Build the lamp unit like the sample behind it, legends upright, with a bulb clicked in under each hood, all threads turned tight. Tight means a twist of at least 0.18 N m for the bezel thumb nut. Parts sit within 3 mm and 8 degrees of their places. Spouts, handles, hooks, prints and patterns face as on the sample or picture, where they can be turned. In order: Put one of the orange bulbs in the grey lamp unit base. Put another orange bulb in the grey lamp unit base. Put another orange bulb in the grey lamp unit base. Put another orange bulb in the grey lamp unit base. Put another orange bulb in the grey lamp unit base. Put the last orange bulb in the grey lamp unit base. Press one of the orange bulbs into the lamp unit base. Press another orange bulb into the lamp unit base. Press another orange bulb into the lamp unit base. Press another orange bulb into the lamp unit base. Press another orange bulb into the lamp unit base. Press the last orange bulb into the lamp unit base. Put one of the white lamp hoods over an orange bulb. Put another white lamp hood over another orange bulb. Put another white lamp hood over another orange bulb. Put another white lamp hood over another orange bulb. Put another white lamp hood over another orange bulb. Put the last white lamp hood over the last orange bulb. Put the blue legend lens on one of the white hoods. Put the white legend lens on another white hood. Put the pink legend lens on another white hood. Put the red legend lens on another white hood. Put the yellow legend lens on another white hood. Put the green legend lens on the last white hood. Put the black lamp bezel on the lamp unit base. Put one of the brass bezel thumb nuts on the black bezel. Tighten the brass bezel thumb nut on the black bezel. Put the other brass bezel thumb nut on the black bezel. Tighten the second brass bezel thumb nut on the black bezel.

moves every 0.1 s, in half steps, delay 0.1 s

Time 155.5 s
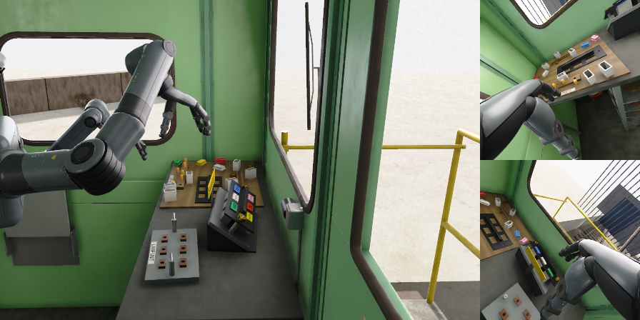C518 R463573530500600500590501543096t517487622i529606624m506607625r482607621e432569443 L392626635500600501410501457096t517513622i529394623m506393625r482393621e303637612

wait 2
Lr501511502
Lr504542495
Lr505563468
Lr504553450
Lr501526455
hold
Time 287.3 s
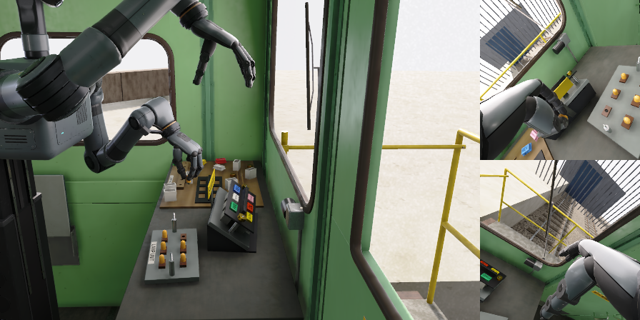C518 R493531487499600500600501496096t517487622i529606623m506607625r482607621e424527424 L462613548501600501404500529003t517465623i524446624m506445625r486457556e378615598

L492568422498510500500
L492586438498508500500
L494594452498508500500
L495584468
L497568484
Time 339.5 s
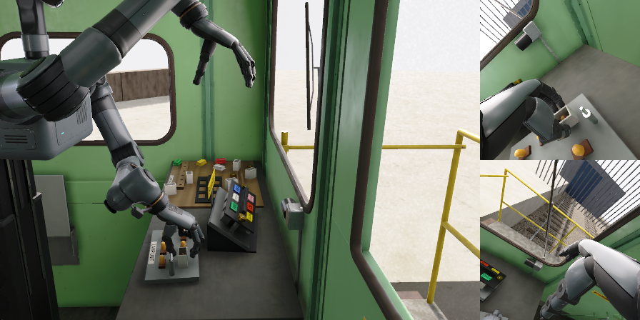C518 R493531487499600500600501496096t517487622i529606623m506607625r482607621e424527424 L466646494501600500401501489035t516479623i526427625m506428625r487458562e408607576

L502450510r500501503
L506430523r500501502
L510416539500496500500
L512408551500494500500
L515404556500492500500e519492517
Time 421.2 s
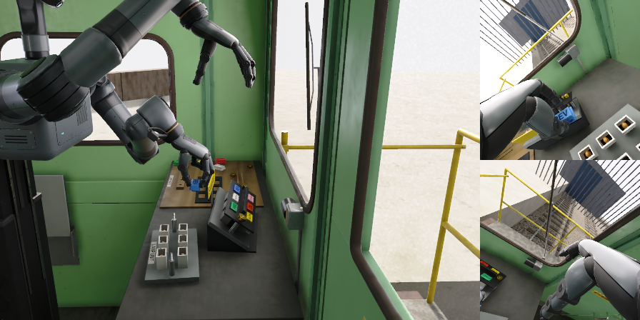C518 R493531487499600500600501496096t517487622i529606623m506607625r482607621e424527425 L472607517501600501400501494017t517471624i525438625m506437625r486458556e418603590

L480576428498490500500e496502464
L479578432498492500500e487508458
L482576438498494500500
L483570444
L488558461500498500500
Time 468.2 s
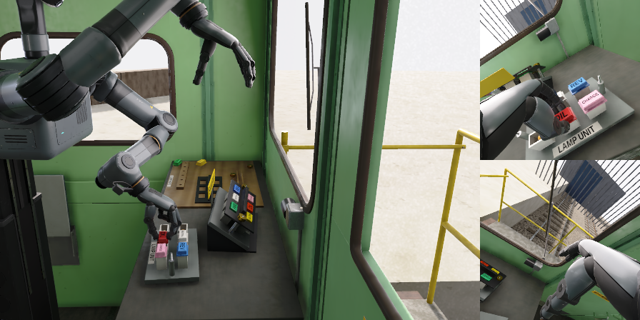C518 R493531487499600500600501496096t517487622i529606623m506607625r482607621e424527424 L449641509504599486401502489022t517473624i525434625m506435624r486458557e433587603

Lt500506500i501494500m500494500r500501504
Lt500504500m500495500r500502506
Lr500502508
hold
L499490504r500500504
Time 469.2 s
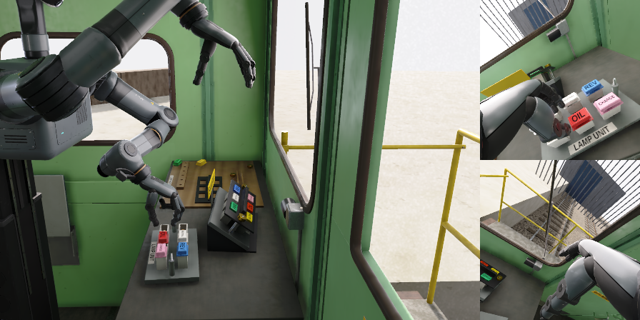C518 R493531487499600500600501496096t517487622i529606623m506607625r482607621e424527424 L450633522505599486402502482033t517478624i526428625m506429624r487460567e431583614

L502488601500466500500e464488569
L503494597500462500500e461492561
L503500593500462500500e458492555
L502502591502462500500e460490551
L502506591502462500500e461486547
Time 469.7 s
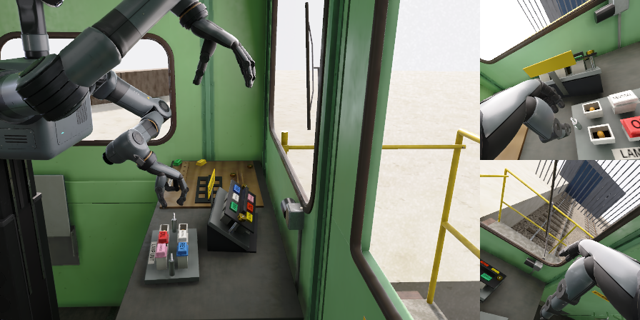C518 R493531487499600500600501496096t517487622i529606623m506607625r482607621e424527424 L451632545509599487411502454033t517478624i526428625m506429624r487460567e423580629

L502508591500460500500e461482545
L502508591500460500500
L504506590500462500500
L502508591500462500500
L502508589502462500500e463470536
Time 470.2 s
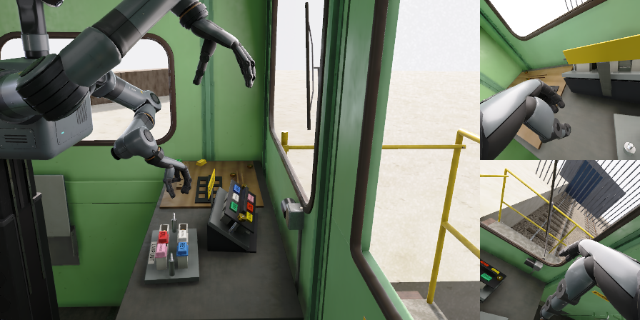C518 R493531487499600500600501496096t517487622i529606623m506607625r482607621e424527424 L452634573513599491436501423033t517478624i526428625m506429624r487460567e408574644

L502506589502462500500e469464533
L504506590500462500500e467462532
L502508591500462500500e466462528
L502508591500462500500e469460523
L502506591500462500500e473458521
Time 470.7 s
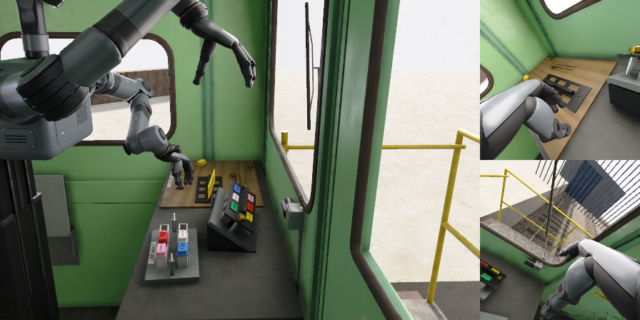C518 R493531487499600500600501496096t517487622i529606623m506607625r482607621e424527424 L453635594515599495464501407033t517478624i526428625m506429624r487460567e401565651

L502506591502462500500
L504506590502462500500
L504506590500462500500
L502506591500462500500
L502508591500462500500
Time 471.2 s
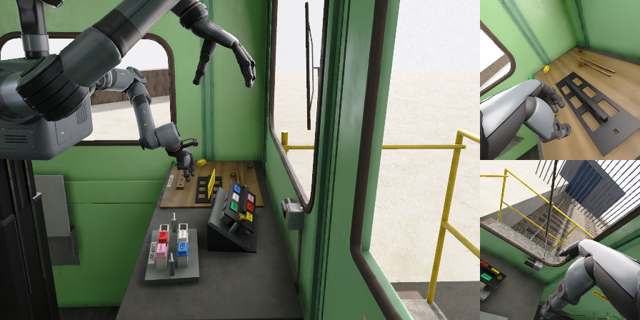C518 R493531487499600500600501496096t517487622i529606623m506607625r482607621e424527424 L454637622516599501502501400033t517478624i526428625m506429624r487460567e393553656

L502508591500462500500e491466506
L504506590502462500500e498472502
L504504590502462500500
L504506588500462500500
L502506589500462500500
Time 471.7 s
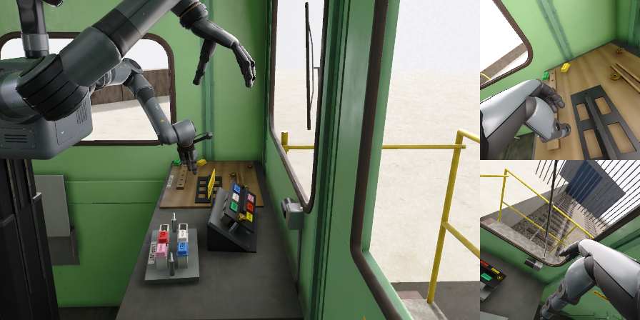C518 R493531487499600500600501496096t517487622i529606623m506607625r482607621e424527424 L455639644515599506533501406033t517478624i526428625m506429624r487460567e392546657

L502506591500462500500
L504506590502462500500
L504508590502462500500
L504506590500462500500
L504506588500462500500
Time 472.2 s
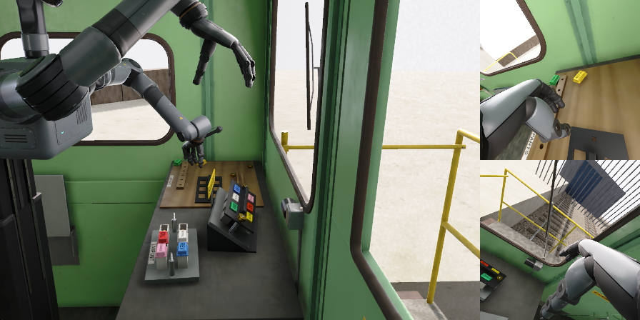C518 R493531487499600500600501496096t517487622i529606623m506607625r482607621e424527424 L456641668512599511564501424033t517478624i526428625m506429624r487460567e392546657

L504506590502462500500
L503508595502462500500
L503508595502466498500
L505506592502474498500e530528487
L505504578502484500500
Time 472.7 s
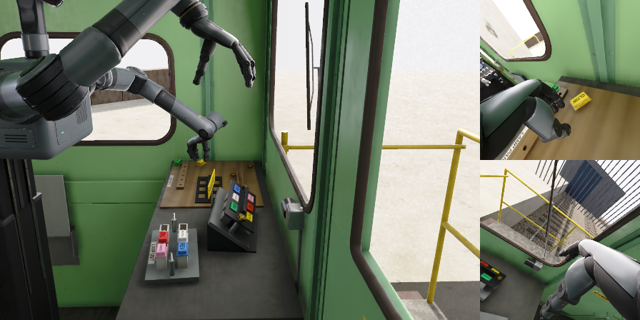C518 R493531487500600500600500496096t517487622i529606623m506607625r482607621e424527424 L457643696509599515587500451033t517478624i526428625m506429624r487460567e398555654

L501502559500492500500
L500502536500496500500
hold
hold
hold
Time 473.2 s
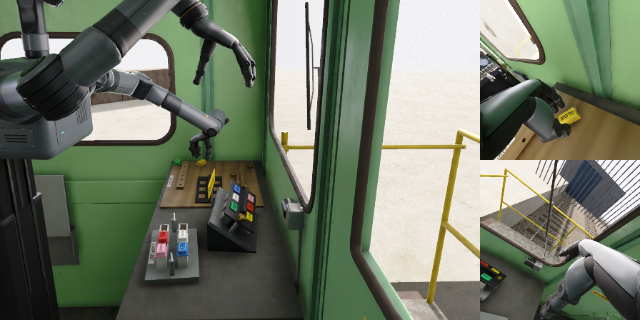C518 R493531487499600500600501496096t517487622i529606623m506607625r482607621e424527424 L458644705508599515589500455033t517478624i526428625m506429624r487460567e402558652

Le496510501
L502500500e487530496
Le483544493
Le482550489
Le485554484
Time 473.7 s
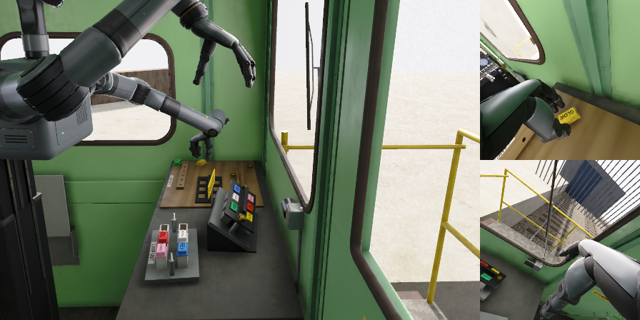C518 R493531487499600500600501496096t517487622i529606623m506607625r482607621e424527424 L458644705508599515589500455033t517478624i526428625m506429624r487460567e400564652

Le489554480
Le494554475
Le499552472
Le503550469
Le508550464
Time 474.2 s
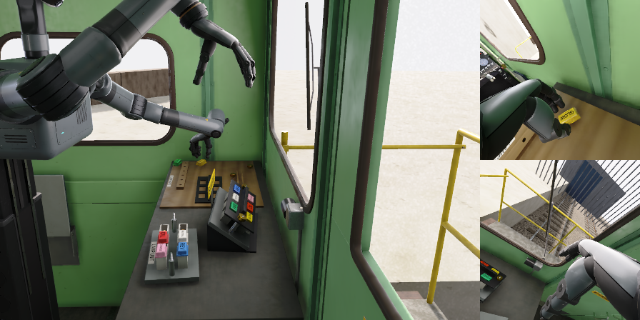C518 R493531487499600500600501496096t517487622i529606623m506607625r482607621e424527424 L458644705508599515589500455033t517478624i526428625m506429624r487460567e398580644

Le512546462
Le518540461
L502500500502500500500e522536458
Le526530457
Le528524457
